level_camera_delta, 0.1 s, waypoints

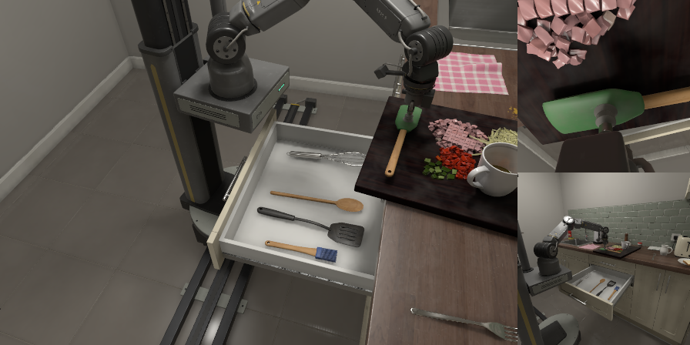R 333 627 752, 0 100 0, -43 0 -90, 0. Base. Camera 1583, -5 73 69, 100 6 0

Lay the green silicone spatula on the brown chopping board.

R501510499500500500500 B500500500
